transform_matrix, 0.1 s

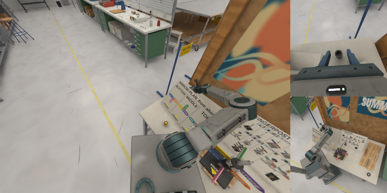R 643 -313 73, 61 38 -69, 53 -85 -1, 53. Base. Camera -2 146 834, 60 -3 -80, -6 -100 0
matrix: 0.595 0.526 0.607 0.643 0.359 -0.850 0.385 -0.313 0.719 -0.011 -0.695 0.073; gripper: 0.053
base: 0.000 0.000 0.000

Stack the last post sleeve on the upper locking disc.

matrix: 0.596 0.526 0.607 0.648 0.358 -0.851 0.385 -0.308 0.719 -0.011 -0.695 0.047
